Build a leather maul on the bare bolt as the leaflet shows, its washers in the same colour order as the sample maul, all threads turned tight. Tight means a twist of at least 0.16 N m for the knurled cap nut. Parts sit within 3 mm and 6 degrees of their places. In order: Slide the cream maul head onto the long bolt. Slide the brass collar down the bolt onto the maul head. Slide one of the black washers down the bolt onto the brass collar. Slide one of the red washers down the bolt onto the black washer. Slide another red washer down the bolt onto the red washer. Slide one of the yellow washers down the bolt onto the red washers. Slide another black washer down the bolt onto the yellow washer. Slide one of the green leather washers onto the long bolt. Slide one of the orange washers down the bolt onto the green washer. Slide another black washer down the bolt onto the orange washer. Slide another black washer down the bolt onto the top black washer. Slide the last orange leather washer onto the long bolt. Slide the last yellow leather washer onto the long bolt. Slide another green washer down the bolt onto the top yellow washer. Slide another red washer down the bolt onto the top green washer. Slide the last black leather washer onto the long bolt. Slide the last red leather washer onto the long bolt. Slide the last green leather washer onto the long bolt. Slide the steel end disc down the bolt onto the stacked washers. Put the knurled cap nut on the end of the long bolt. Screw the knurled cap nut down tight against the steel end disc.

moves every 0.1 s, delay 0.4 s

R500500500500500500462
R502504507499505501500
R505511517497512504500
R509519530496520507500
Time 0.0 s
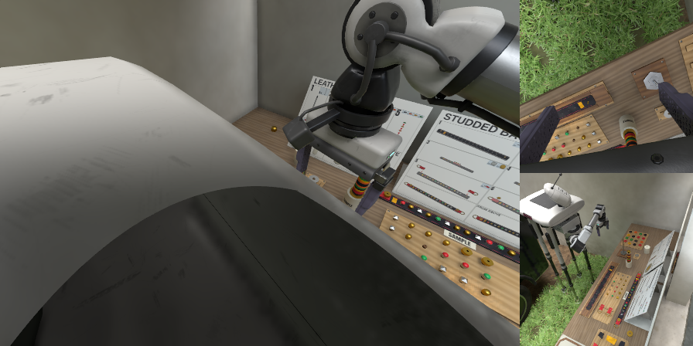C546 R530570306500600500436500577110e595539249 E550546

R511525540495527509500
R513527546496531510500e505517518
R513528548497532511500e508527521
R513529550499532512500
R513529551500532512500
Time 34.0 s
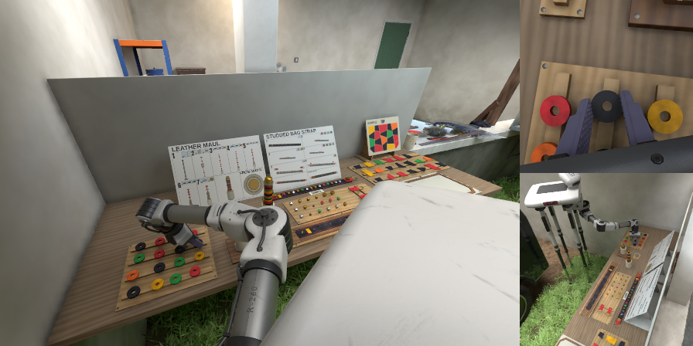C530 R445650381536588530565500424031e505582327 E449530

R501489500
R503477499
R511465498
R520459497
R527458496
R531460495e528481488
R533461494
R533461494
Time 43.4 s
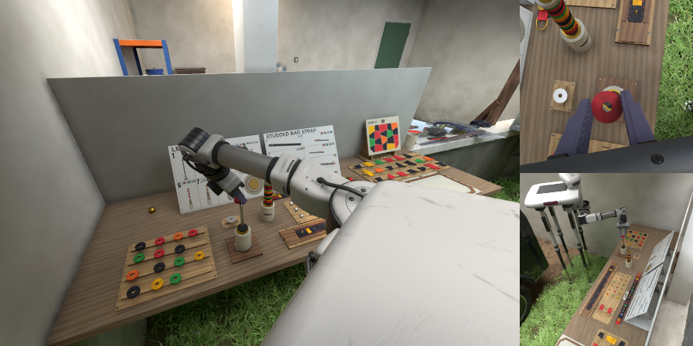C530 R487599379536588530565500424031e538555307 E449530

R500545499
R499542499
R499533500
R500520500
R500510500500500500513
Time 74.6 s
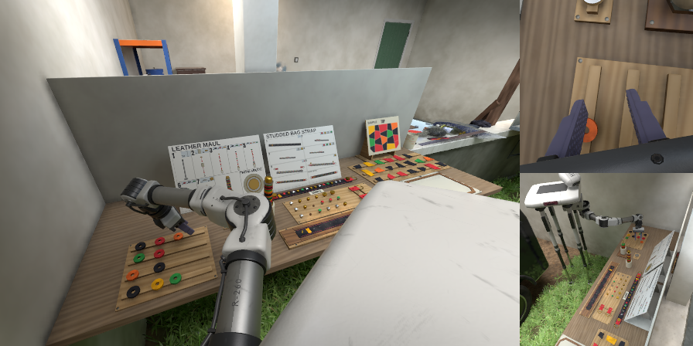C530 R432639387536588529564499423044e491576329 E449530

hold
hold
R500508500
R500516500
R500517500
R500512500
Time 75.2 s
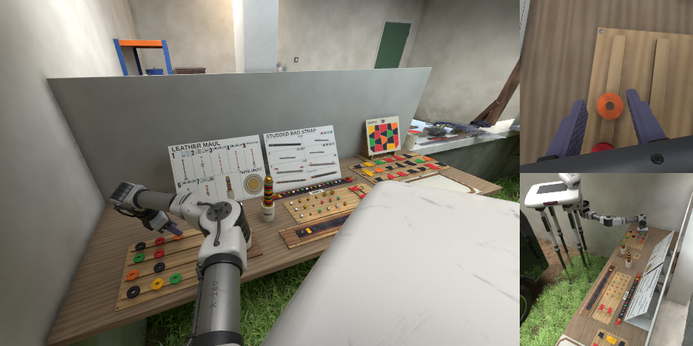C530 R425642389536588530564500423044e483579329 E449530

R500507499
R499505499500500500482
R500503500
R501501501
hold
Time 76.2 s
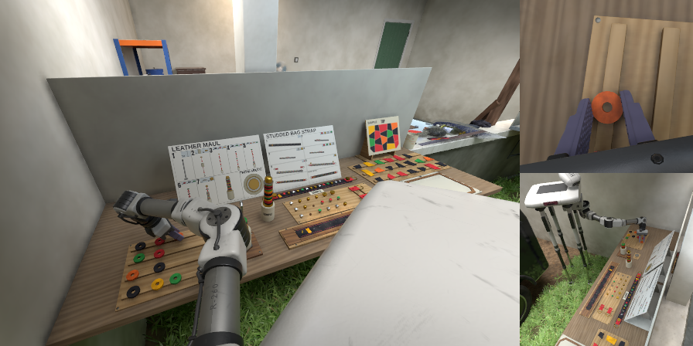C530 R425650389536588530564500423031e483583329 E449530

R502488500
R505475499
R516465496
R527463492
R537464491e542480495
R541466490e543482493
R542468489
R542468489
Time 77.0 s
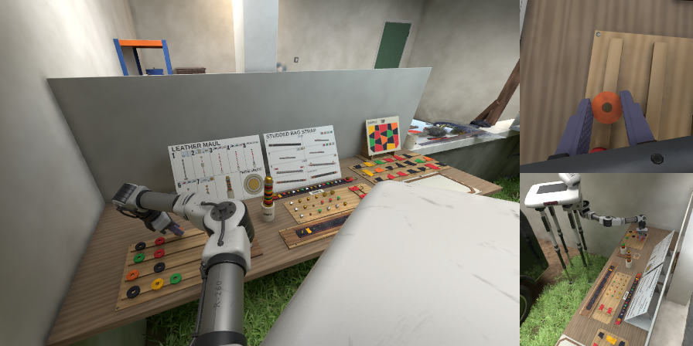C530 R430639388536588530564500424031e491575329 E449530

R543468489
R543468490
R542468490
R542468489
R542469489
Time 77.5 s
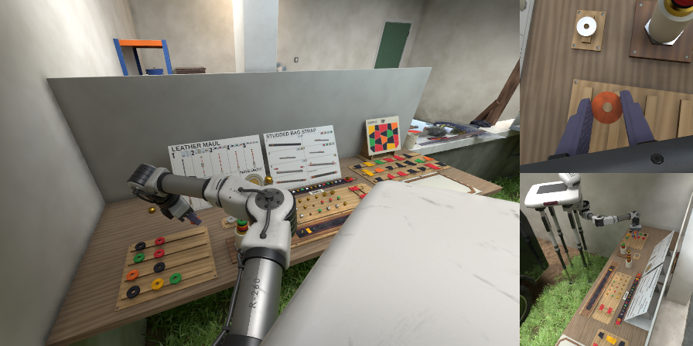C530 R451621382536588531565500424031e513565323 E449530

R540470490
R532476492
R522483495
R511492498
hold
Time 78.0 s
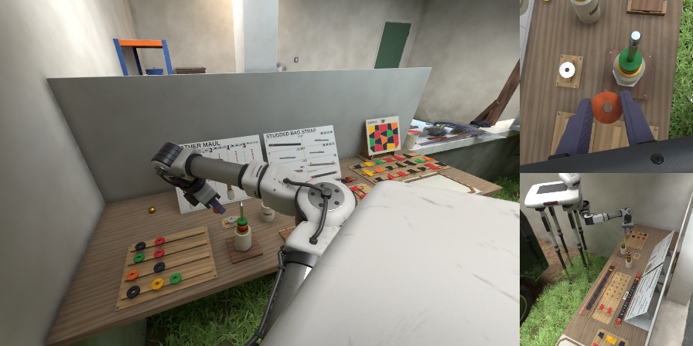C530 R473604377536588530565500424031e532556312 E449530

hold
hold
R507501505
R513501511
R515502512
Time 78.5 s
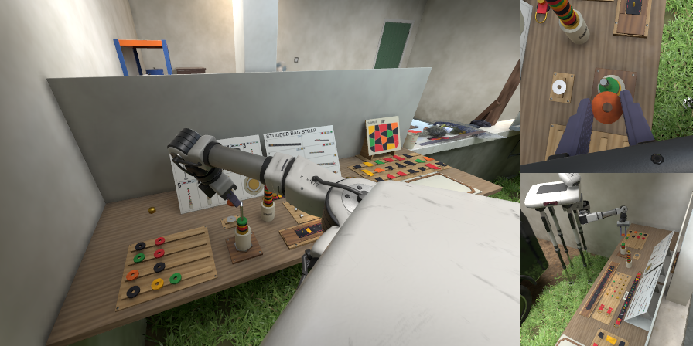C530 R481598375536588530564500424031e536553308 E449530

R511503509
R506505505
R502511502
R500524500
R500537499
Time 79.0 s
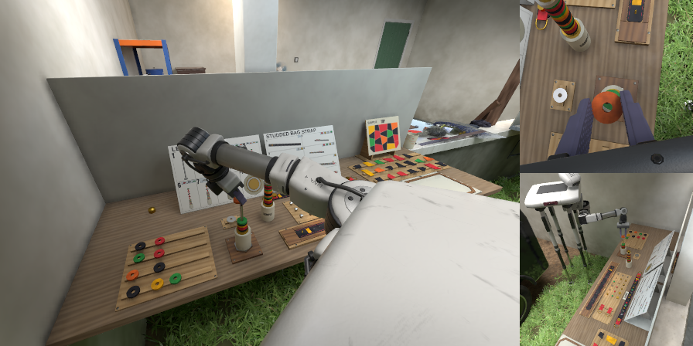C530 R486599379536588530564500423031e537554307 E449530

R500540500
R500536500e505521504
R499523500
R500511499500500500513
R500503499
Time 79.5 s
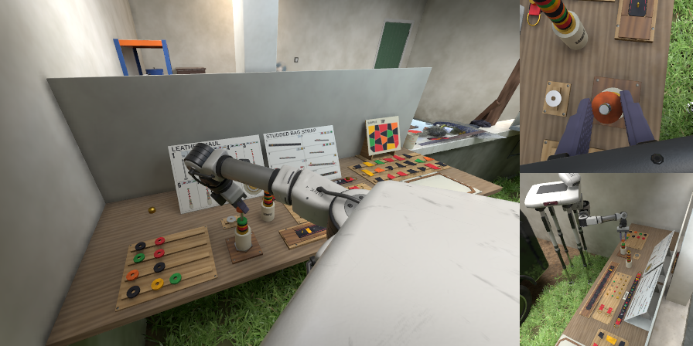C530 R487613379536588530564500423031e539560309 E449530

R500501500
hold
hold
hold
hold
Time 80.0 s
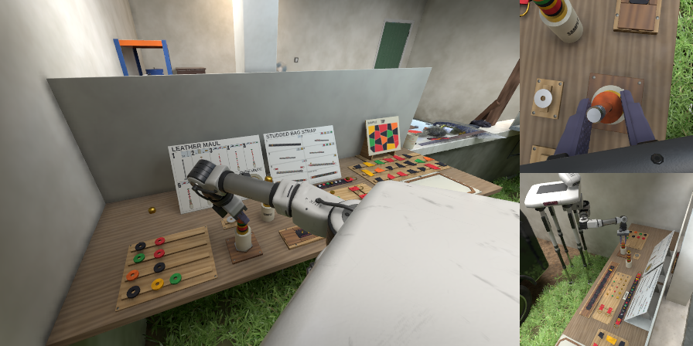C530 R487619379536588530564500423044e540565310 E449530

hold
R492497493
R482495485
R469498480
R460504479
R455511482
R454517485
R454520486e466501518
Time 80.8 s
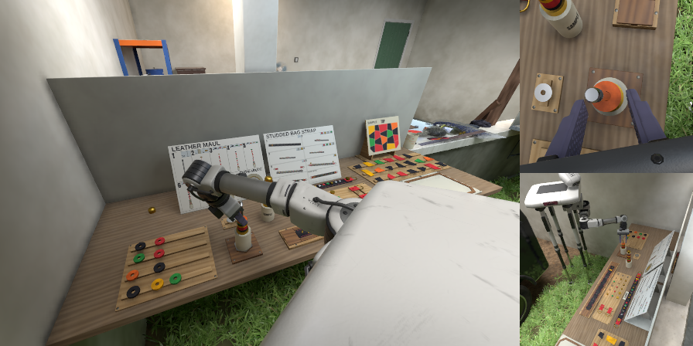C530 R482618375536588530564500423044e537564311 E449530

R455520487e464495515
R455520488e462500515
R454521488
R454521487
R455520487
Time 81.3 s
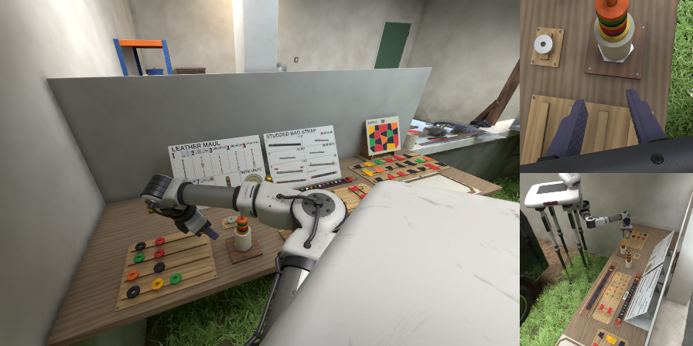C530 R458626367536588530564500423044e520564320 E449530

R455520488
R457519489
R466515491
R477510493
R488505497
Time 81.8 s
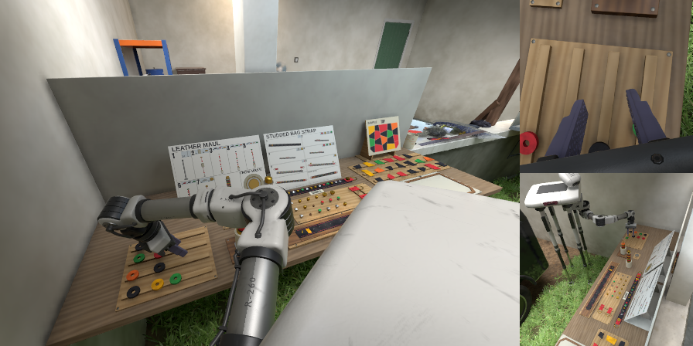C530 R434637360536588530564499423044e498570327 E449530

R496502499
hold
hold
R500508500
R500517500
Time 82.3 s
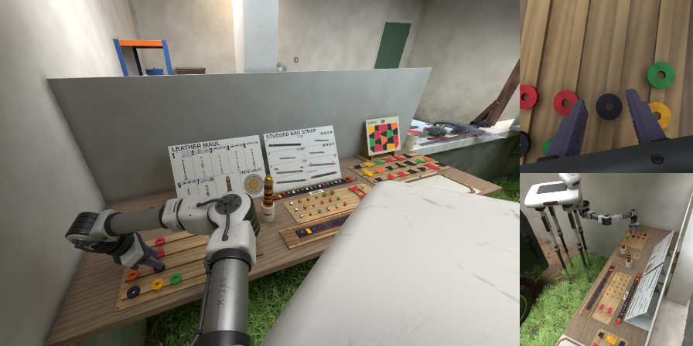C530 R421642357536588530564500423044e488574329 E449530

R500518500
R500512500
R500508499
R499505499500499500483
R499502500
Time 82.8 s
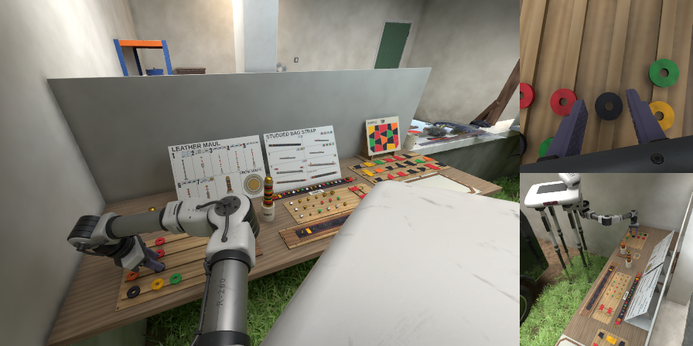C530 R421648357536588530564500423044e487577329 E449530

R501501501
hold
hold
hold
hold
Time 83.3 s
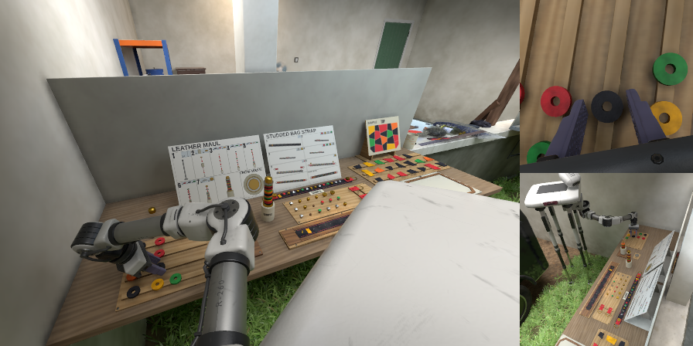C530 R421650356536588530565500424044e487578329 E449530

R500500500500501500495
hold
R500500500500500500500
hold
R500498500
R502487500
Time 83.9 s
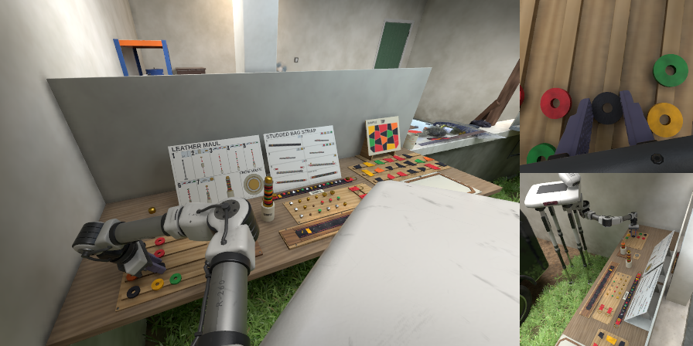C530 R421650357536588530565500424031e487578329 E449530

R506475502
R518466506
R531462509
R540463512
R543466513
R544469513
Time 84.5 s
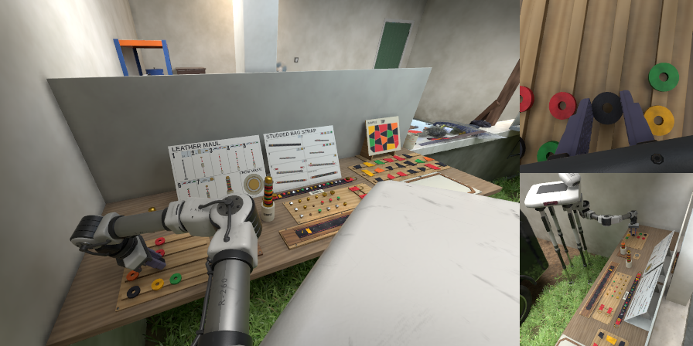C530 R426639358536588530565500424031e491573328 E449530

R545469514
R545469514e538486484
R544468514
R544469514
R545469513
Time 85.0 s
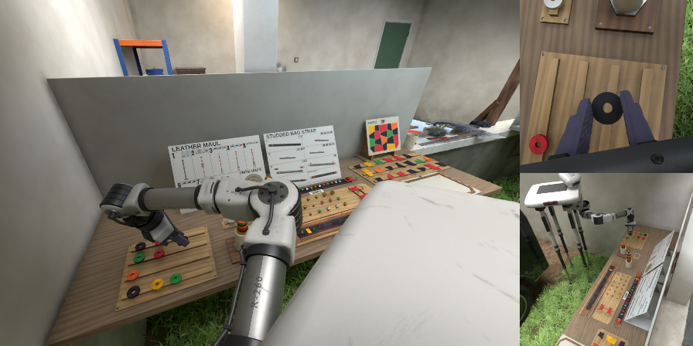C530 R447623364536588530565500424031e512561322 E449530

R545469513
R542470513
R534476511
R524483507
R512491504
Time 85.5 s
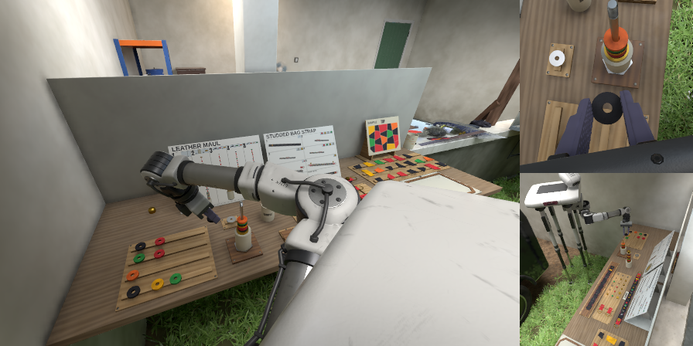C530 R470606371536588530565500424031e530554312 E449530

hold
hold
hold
R507501506
R514501511
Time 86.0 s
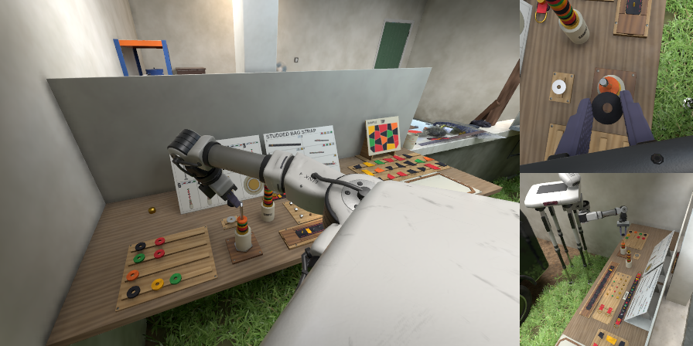C530 R481598375536588530565500424031e535551307 E449530

R515502512
R511503509
R506506505
R502511502
R500522500
R499533499
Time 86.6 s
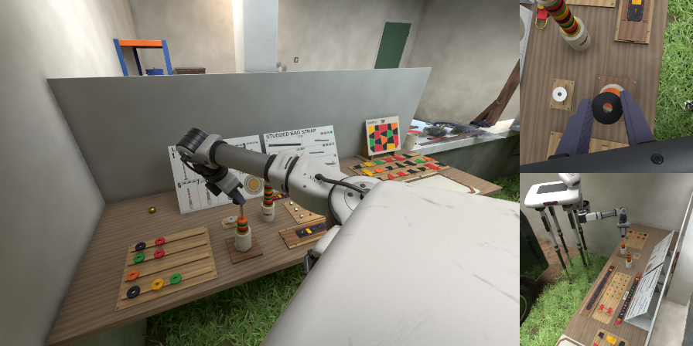C530 R486599379536588530565500424031e537552306 E449530

R500537500
R500533500
R500521500
R500510499500500501513
R500503500
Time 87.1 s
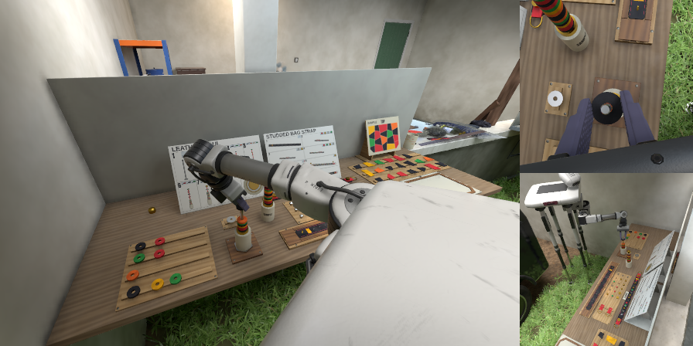C530 R487610380536588530565500424031e538558308 E449530

R500501500500500500500
hold
hold
hold
hold
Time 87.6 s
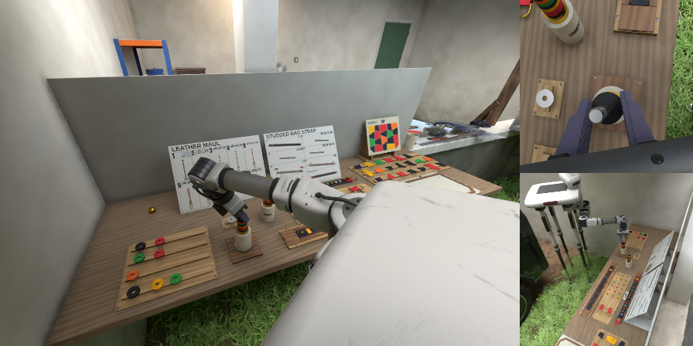C530 R487618380536588530565500424031e539561309 E449530

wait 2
R491497492
R480495484
R468497477
R459503473
R454510473e476505517
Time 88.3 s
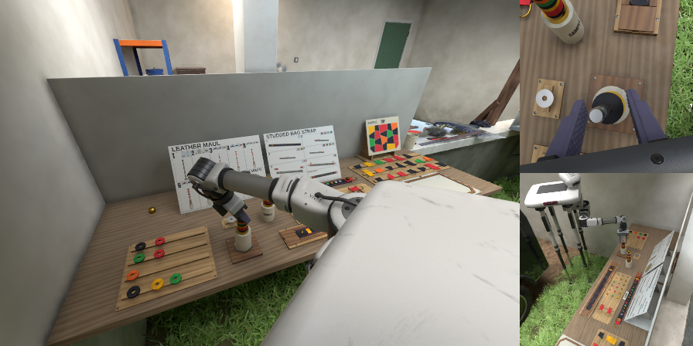C530 R487618379536588530564500424044e539560309 E449530

R454515475
R455518476
R455518476
R454519476
R454519476
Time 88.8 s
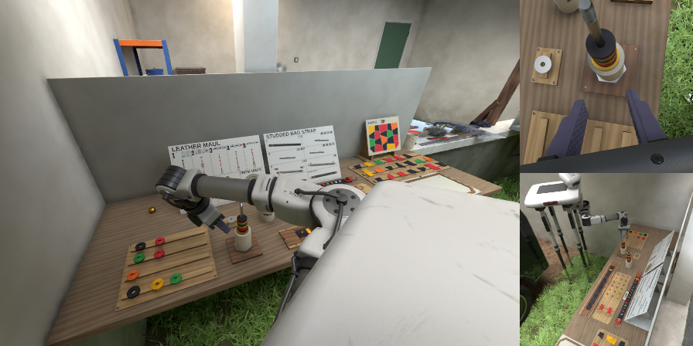C530 R467620367536588530565500424044e528561316 E449530

R455519476e457498512
R455518476e455495509
R454517477e455504509
R454518476
R455518477
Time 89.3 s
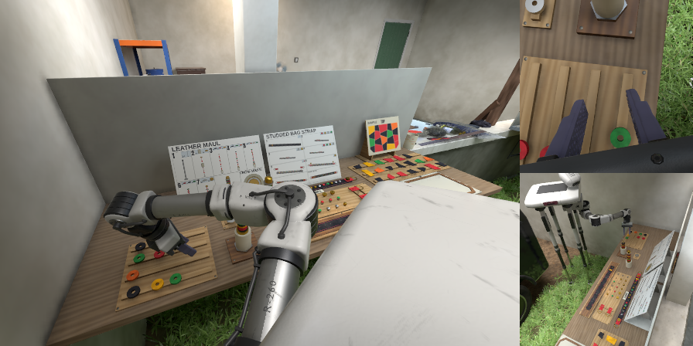C530 R441631353536588530565500424044e508564324 E449530

R457518477
R465514482
R476510488
R488504494
hold
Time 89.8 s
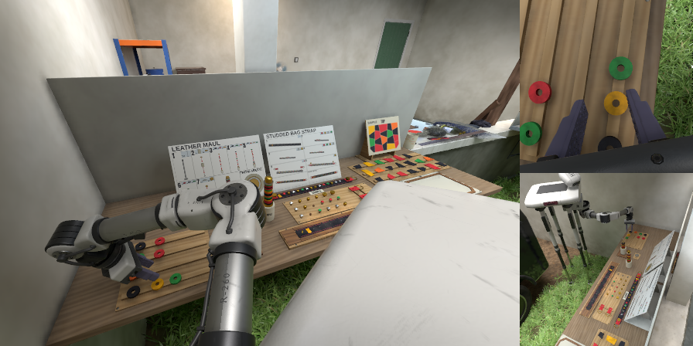C530 R419639341536588530564500424044e484568328 E449530

R500500500
hold
R500502500
R500508500
R500516500
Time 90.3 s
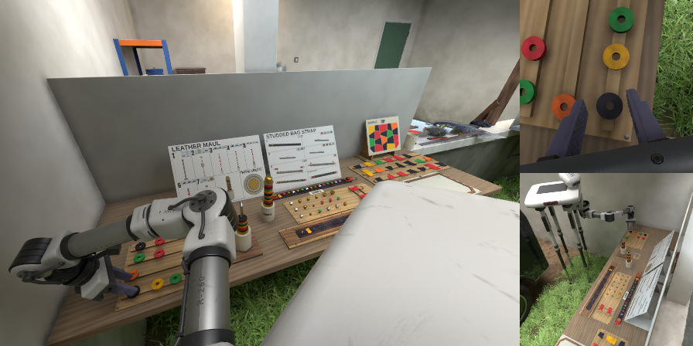C530 R410642337536588530565500424044e477570327 E449530

R500517500
R500513500
R499508500
R499505499500500500483
hold
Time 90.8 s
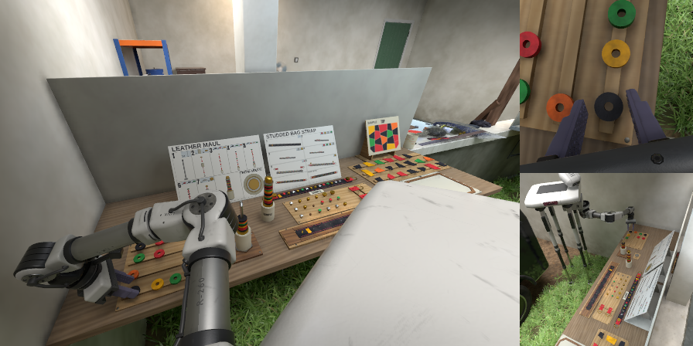C530 R410648337536588530565500424044e477573328 E449530

R501501500
R501500501
hold
hold
R500500500500500500495
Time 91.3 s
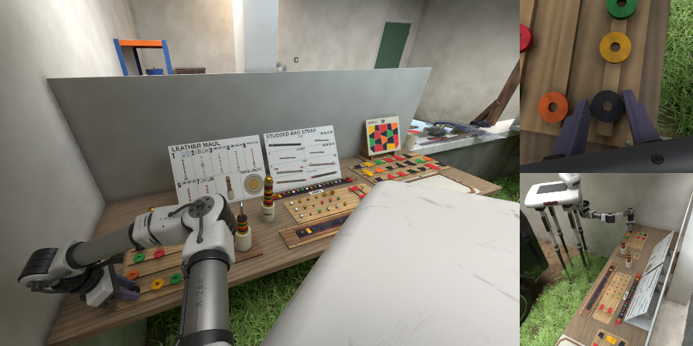C530 R410650337536588530565500424031e476575328 E449530

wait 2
R502487501
R507474503
R519466510
R532465517
R541467522
R544471524
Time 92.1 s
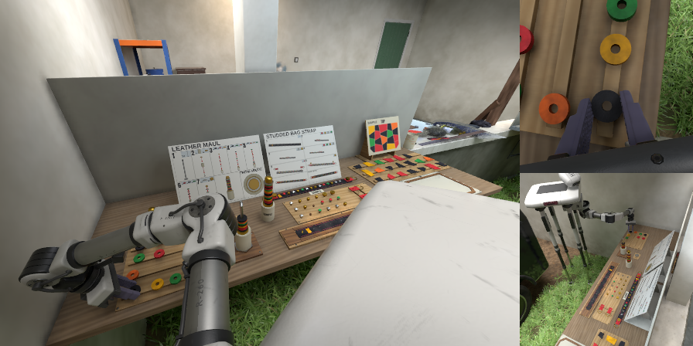C530 R411646337536588530565500424031e478571328 E449530

R545473524e545484491
R545473524e544487489
R545473524
R545473525
R545473524
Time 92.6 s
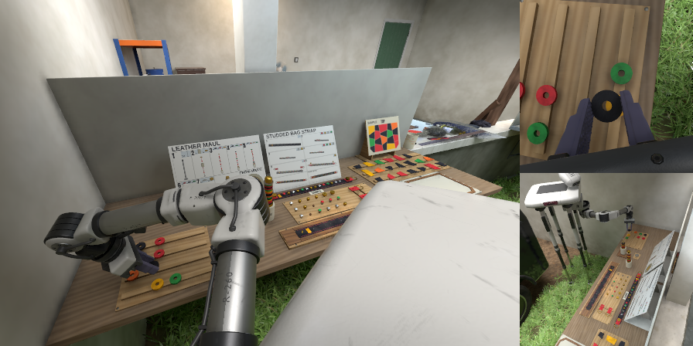C530 R429630347535589530565500424031e500561325 E449530

R545473524
R545473524
R545473524
R544474524e527495483
R542474524e525508489
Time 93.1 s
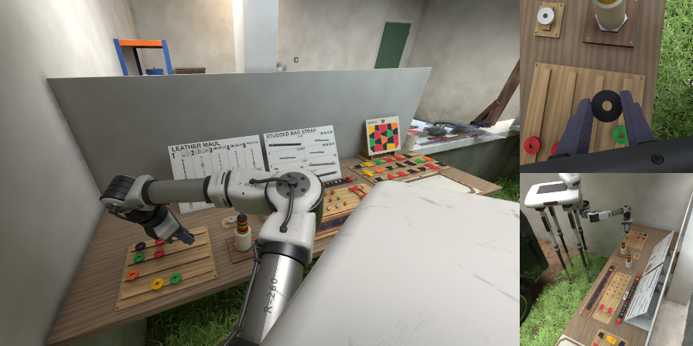C530 R456614361536588530565500424031e521553316 E449530

R535480519e519510493
R525486513e513504493
R513492507
hold
hold
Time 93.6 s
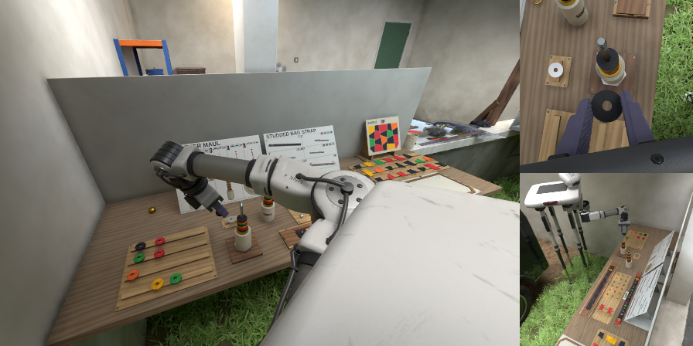C530 R476601372535589530565500424031e535553309 E449530

hold
hold
R506500505
R511501510
R513502511
R510503508
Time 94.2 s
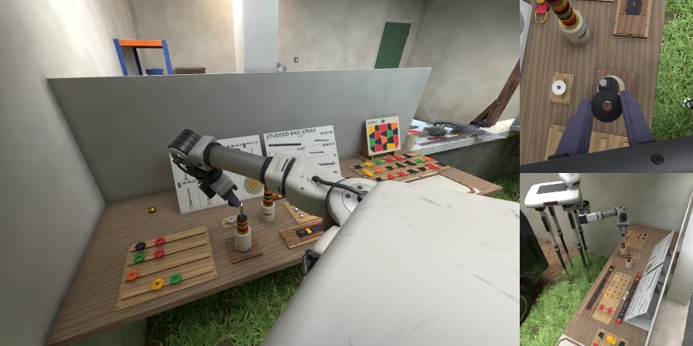C530 R481598375536588530565500424031e536553308 E449530

R506506505
R502511502
R500521500
R500530499
R500532499
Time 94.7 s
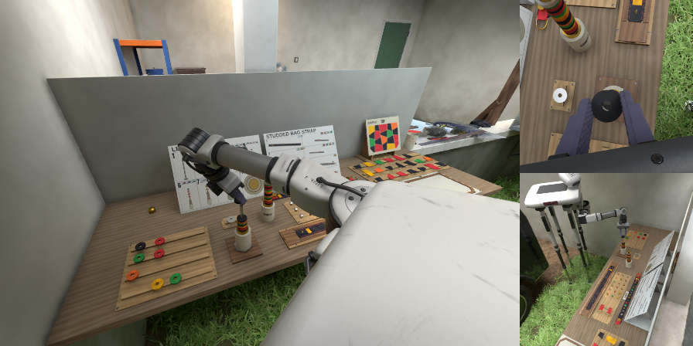C530 R486600379536588530565500424031e537554307 E449530

R500529500
R499519500
R500510500500500500513
R500504500
R500502500
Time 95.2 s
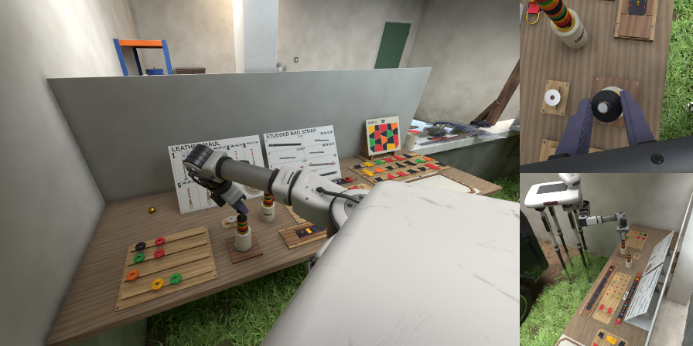C530 R487612379536588530565500424031e539561309 E449530

hold
hold
hold
hold
hold
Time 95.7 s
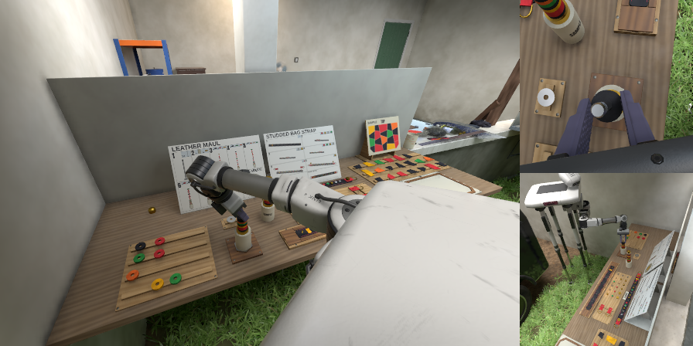C530 R486617379536588530565500424043e539562309 E449530

R491497492
R479495484
R465498478
R456504478
R451511480
R450516483
R450519485
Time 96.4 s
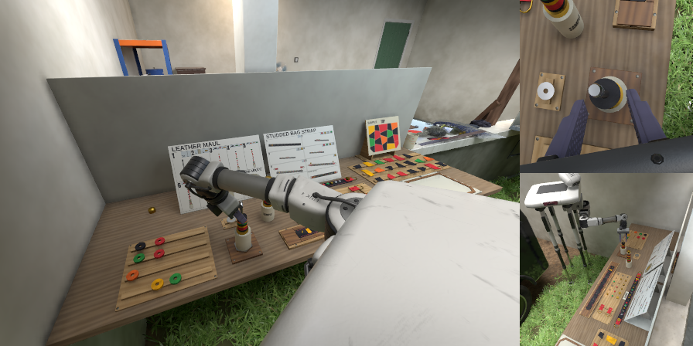C530 R481615375536588530564500424044e536561311 E449530

R450519485
R450519485e458499515
R450519485e455499513
R451519485e455506512
R450520485e454513511
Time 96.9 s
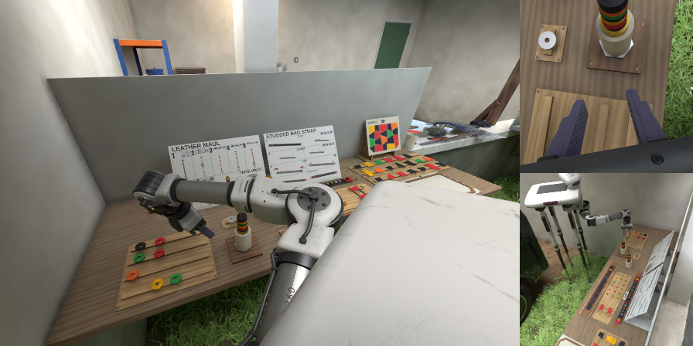C530 R452623364536588530564500424044e517564321 E449530

R450519486
R450519485
R451519485
R453518486
R462514489
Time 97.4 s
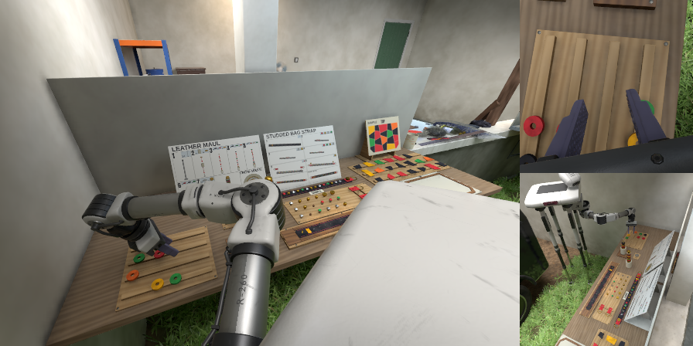C530 R425634356536588530564499423044e493567327 E449530

R474510492
R487505496
R495502499
hold
hold
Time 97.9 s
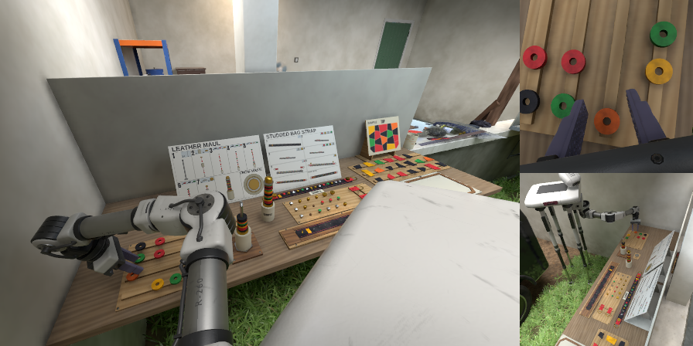C530 R405642350536588530564499423044e472574327 E449530

R500508500
R500515499
R500517499
R500513500
R500508499
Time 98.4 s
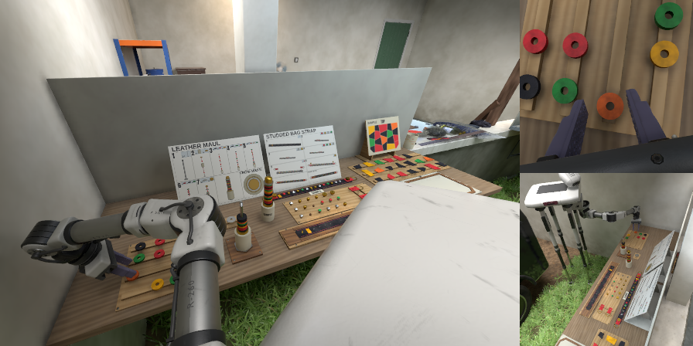C530 R403643350536588530564500424044e470575327 E449530

R499504499500500500482
R499502500
R501501501
hold
hold
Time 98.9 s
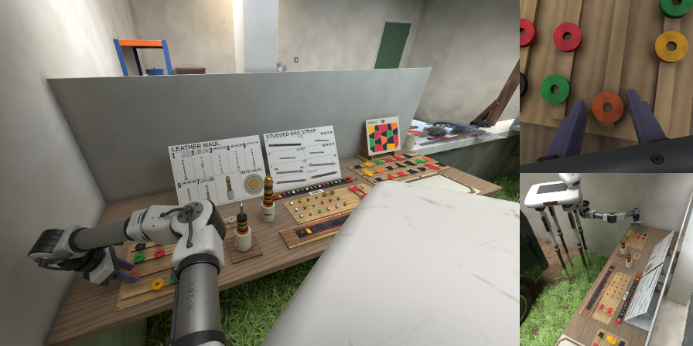C530 R403650349536588530565500424044e470578327 E449530

hold
hold
hold
R502487501
R507473502
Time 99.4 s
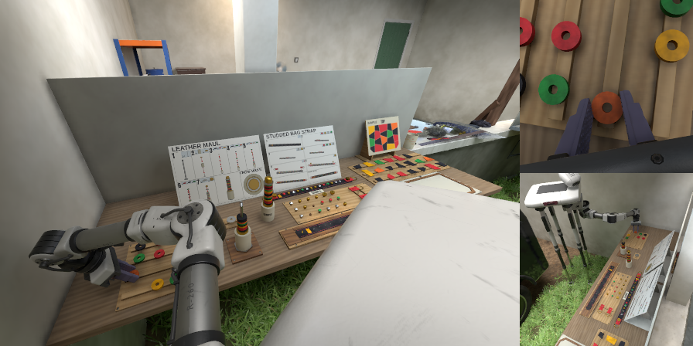C530 R403650350536588530565500424031e470578327 E449530

R521465507
R536466512
R545468515
R549471515
R550473516
R550474516
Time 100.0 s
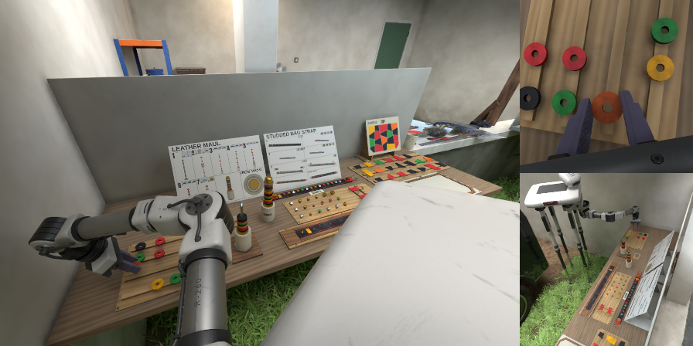C530 R411637352536588530565500424031e479570328 E449530

R549473516
R549473516e544488487
R550473516
R550474516
R549473516
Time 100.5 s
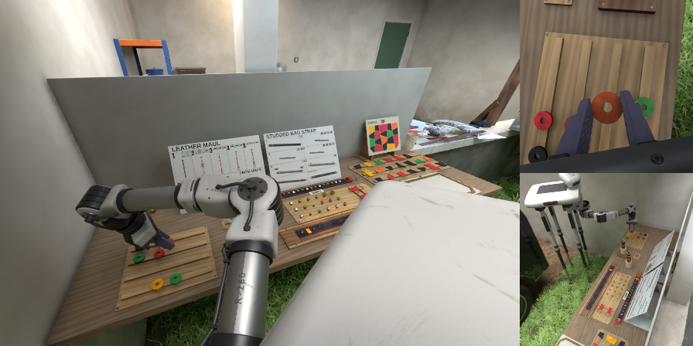C530 R437622361536588530565500424031e504560324 E449530

R549473516
R549474516
R547474515
R538479512
R527485509
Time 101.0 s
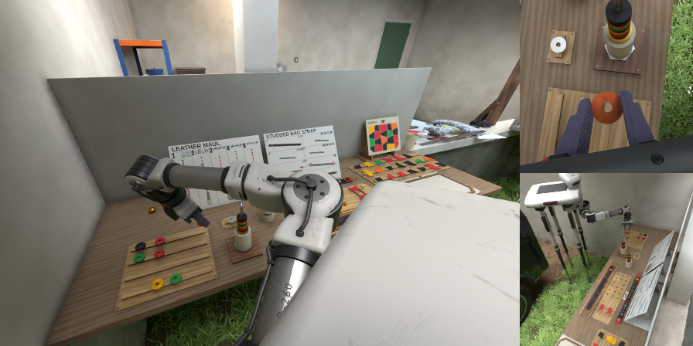C530 R464608369536588530565500424031e525553314 E449530

R514493505
hold
hold
R500500500
R501500501
